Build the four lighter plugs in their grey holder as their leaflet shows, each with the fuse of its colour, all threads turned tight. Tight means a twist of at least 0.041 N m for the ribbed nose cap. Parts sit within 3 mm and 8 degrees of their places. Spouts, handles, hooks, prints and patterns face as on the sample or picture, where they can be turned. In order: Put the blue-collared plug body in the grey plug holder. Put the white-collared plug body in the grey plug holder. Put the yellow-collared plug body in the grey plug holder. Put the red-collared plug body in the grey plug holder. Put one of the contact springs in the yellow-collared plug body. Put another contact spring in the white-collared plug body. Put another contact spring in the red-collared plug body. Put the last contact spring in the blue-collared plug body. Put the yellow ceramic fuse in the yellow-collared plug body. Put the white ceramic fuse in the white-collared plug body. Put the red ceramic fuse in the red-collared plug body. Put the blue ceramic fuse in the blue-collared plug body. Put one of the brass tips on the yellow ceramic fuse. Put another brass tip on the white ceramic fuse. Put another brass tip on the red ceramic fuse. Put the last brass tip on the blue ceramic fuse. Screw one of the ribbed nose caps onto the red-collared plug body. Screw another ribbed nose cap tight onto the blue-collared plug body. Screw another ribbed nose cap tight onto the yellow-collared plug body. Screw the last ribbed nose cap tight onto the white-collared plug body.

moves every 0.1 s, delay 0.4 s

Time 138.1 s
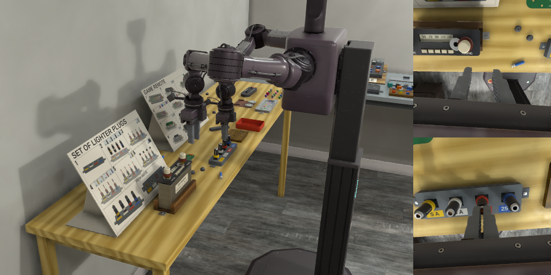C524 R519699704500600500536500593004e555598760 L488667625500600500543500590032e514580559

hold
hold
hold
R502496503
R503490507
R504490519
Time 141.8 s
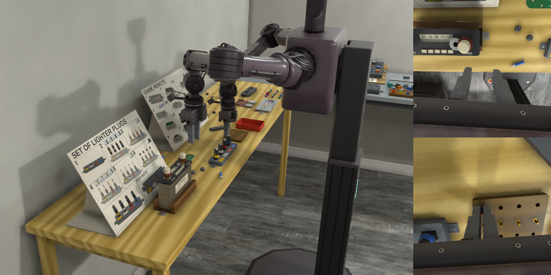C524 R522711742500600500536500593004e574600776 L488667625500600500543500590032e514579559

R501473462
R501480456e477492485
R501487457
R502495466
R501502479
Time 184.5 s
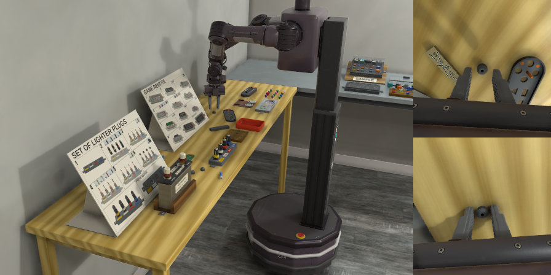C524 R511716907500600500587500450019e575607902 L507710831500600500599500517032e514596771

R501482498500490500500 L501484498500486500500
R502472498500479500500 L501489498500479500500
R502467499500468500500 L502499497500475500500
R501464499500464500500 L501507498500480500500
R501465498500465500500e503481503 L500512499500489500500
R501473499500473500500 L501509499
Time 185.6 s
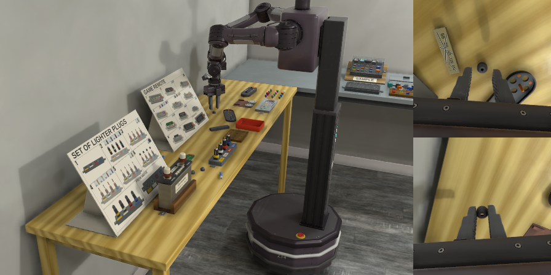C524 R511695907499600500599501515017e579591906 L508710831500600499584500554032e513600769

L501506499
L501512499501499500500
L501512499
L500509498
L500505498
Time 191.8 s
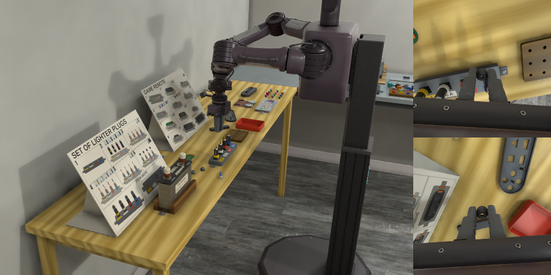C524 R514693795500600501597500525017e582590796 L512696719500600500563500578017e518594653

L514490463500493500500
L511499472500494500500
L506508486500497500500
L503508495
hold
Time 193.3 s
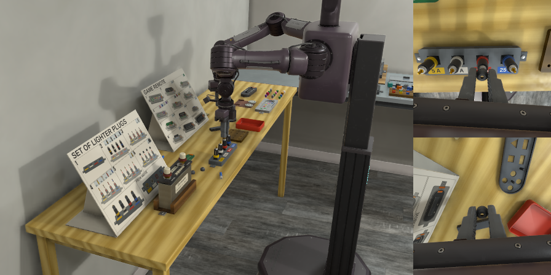C524 R514693795500600500597500525017e582590796 L518696704500600500544500590017e515594638

L501502499500523500500
L501500499500544500500e501490508
L501499499500552500500
L501499499500554500500e502486510
L501500499500554500500
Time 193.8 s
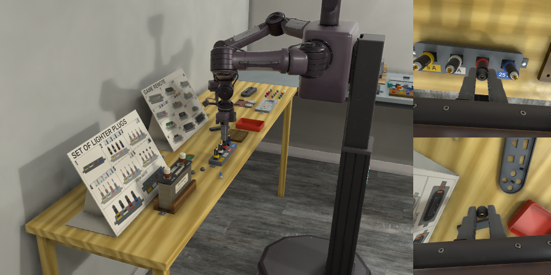C524 R514693795500600500597500525017e582590796 L519699704500600500535500594017e515597638

L501499499500554500500e502487509
L501499499500554499500
L501500499500554500500e504485513
L501500499500554500500e503490509
L501499499500554500500
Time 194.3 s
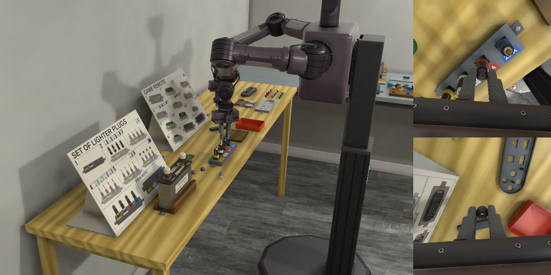C524 R514693795500600500597500525017e582590796 L519700704500600500597500525017e516590642

L501499499500554499500e500500501
L501500498500555500500e500501501
L501500498501555500500e500501500
L501499498501554500500e500502501
L501500499500554500500e499504500
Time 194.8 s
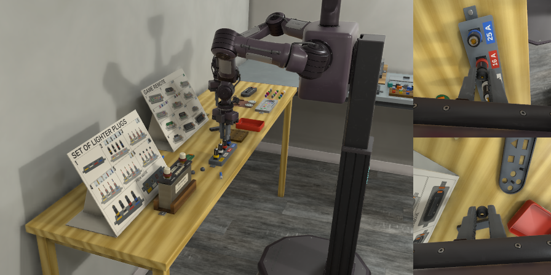C524 R514693795500600500597500525017e582590796 L519700704500600500571500429017e517583646

L501500499500555500500e499505500
L501499499500554499500e500502501
L501499499500554499500e501500504
L501499499500555500500e500501502
L501500498500554500500e500500502
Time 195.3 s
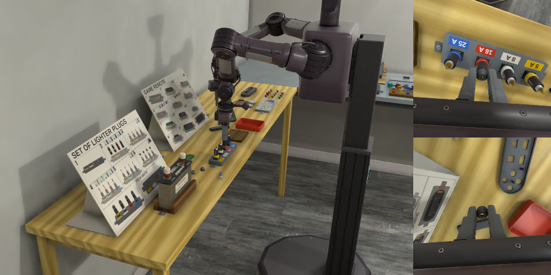C524 R514693795500600500597500525017e582590796 L519700704500600500474500404017e517583646

L501500498500554500500e500501501
L500499499500554499500e499503498
L500499499500554499500e500501501
L501500499500554500500e500499501
L501500499500555500500e500502502
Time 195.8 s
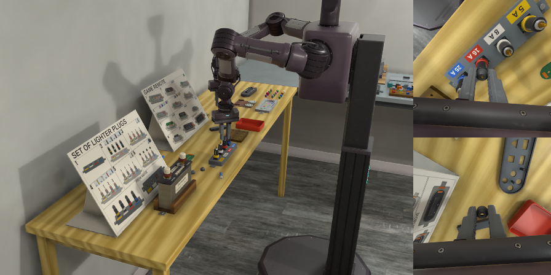C524 R514693795500600500597500525017e582590796 L519700704500600500403500475017e517583646

L501499499500555500500e501499504
L501499499500554499500
L501500499500551500510
L501500499500533500508
L501499499500514500500
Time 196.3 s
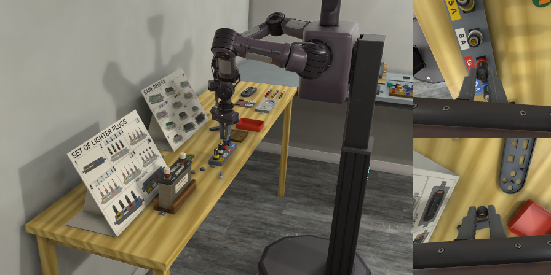C524 R514693795500600500597500525017e582590796 L519700704500600500430500571017e517583646

hold
hold
hold
hold
hold
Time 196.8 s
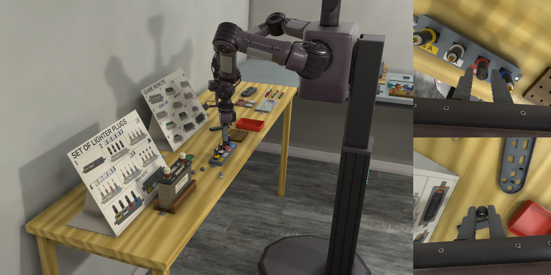C524 R514693795500600500597500525017e582590796 L519700704500600500495500600027e519579649

L501499499501475500500
L501499499501450500500
L500500498500443500500
L500500498500443500500
L501499499500442500500
L501499500500442500500
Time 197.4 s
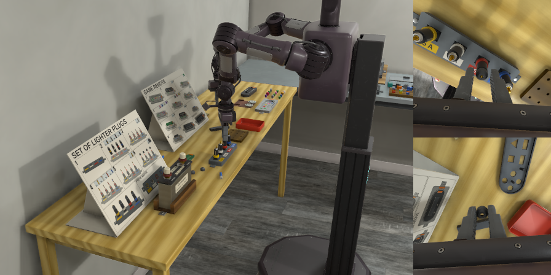C524 R514693796500600500597500525017e582590796 L519700704500600500480500598025e518580648

L501500499500442500500
L501500499500442500500
L500499499500442500500e499514495
L501499499500443500500
L501500499500442500500
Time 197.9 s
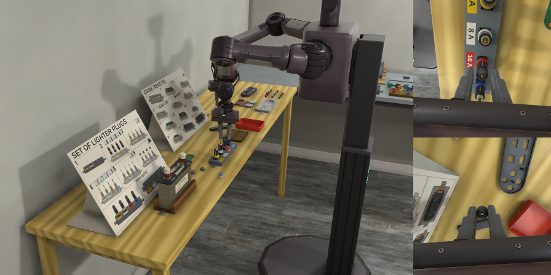C524 R514693795500600500597500525017e582590796 L519700704500600500403500526025e516590641

L501500499500442500500
L501499499500442500500e500511499
L501499499500442500500
L501499499500443500500
L501499499499442500500e501505502
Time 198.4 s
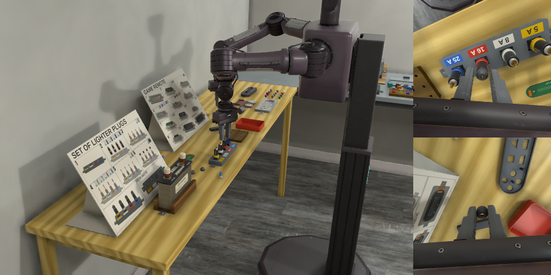C524 R514693795500600500597500525017e582590796 L519700704500600500435500424025e515598637

L501500499499442500500
L501500500500442500500e500498502
L501500499500442500500
L500498499500443500500e500498502
L501500498500442500500e500499501
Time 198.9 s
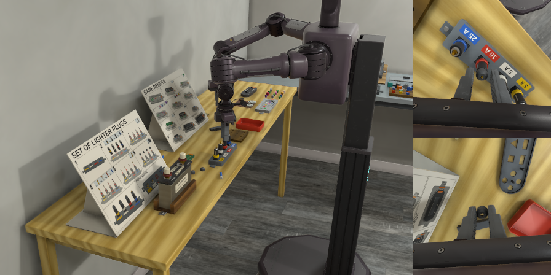C524 R514693795500600500597500525017e582590796 L519700704500600500539500408025e516604635

L501499499500446500489e500501501
L501500499500467500500
L500499500500489500500
hold
L501499499
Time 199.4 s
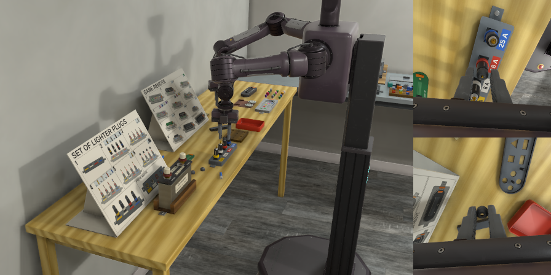C524 R514693795500600500597500525017e582590796 L518700704500600500600500494025e516604635

hold
L501499499500504500500
L501499499500524500496
L501500499500546500500e499487506
L501500499500556500500
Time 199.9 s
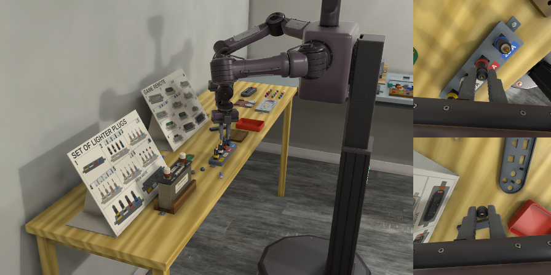C524 R514693795500600500597500525017e582590796 L518700704500600500597500524017e516604635

L501499499500558500500
L501499499500558500500
L501499499501557500500e500485507
L501500498501557500500
L501500499500557500500
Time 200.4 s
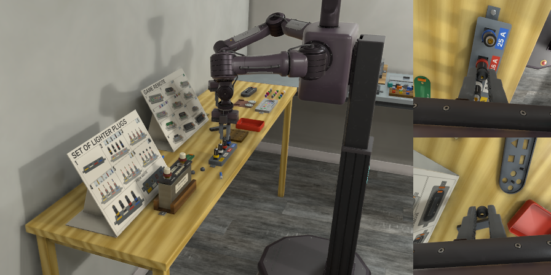C524 R514693795500600501597500525017e582590796 L519700704500600500594500466017e515600637

L501500499500558500500
L501499499500558500500e502484509
L500499499501557500500
L500499499501558500500e504483512
L501499499500557500500
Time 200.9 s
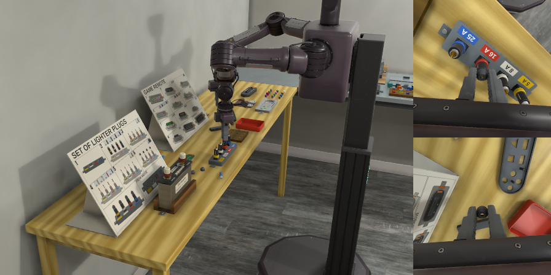C524 R514693795500600501597500525017e582589796 L519700704500600500512500401017e516592640

L501499499500557500500e502493506
L501500499501558500500e500503501
L501500499501558500500e500502501
L501499499501557500500e500502501
L501500499500557500500e500502502
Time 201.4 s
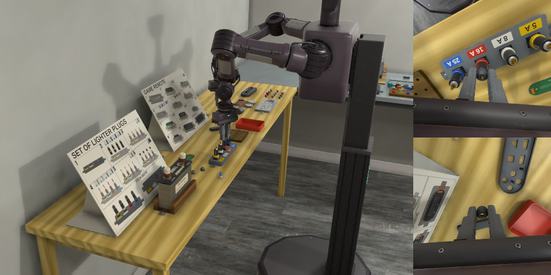C524 R514693795500600501597500525017e582590796 L519700704500600500416500446017e517583646

L501500499500558500500e500502502
L501499499500558500500e500503502
L501500499500558500500
L501500499500553500510
L501499499500534500508
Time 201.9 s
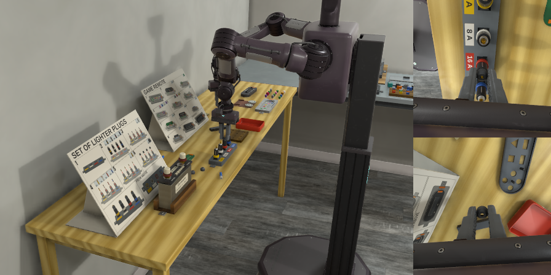C524 R514693795500600501597500525017e582590796 L519700704500600500414500551017e517583646

L501499499500514499500
L500500499500504499500
hold
hold
hold
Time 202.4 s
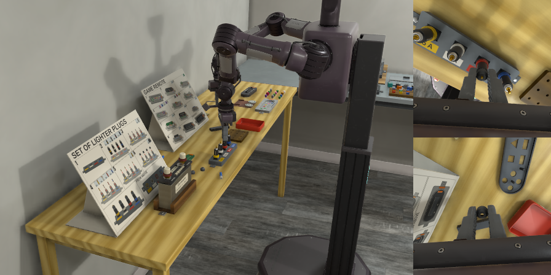C524 R514693795500600500597500525017e582590796 L519700704500600500492500600018e518579649

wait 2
L501499499500475501500
L501499499500450501500
L501499498501443500500
L501499498501443500500
L501500499500442500500
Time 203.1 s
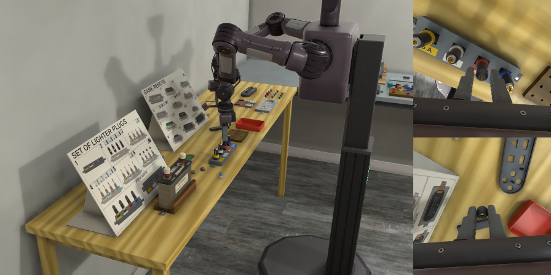C524 R514693795500600500597500525017e582590796 L518700704501600500495500600025e518579649

L501500499500442500500
L501499499500442500500e498515493
L501499499500442500500
L501499499500442500500
L501500499500443500500
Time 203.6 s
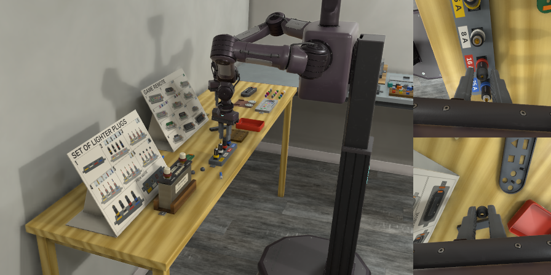C524 R514693795500600500597500525017e582590796 L519700704500600500411500546025e516589642

L500500499500443500500
L501500500500442500500e500513498
L501499500500442500500
L501498499500442500500
L501499499500442500500
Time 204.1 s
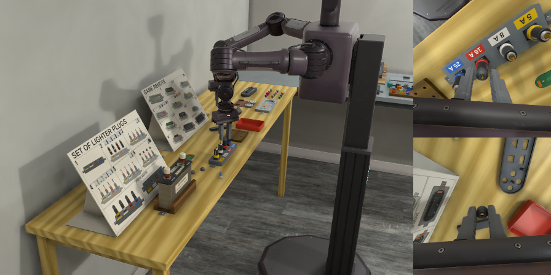C524 R514693795500600500597500525017e582590796 L519700704500600500419500441025e515597638

L501500499500442500500e501503502
L500500499500442500500
L500500499500442500500e500497502
L501500498500442500500
L501498500500443500500e500499503
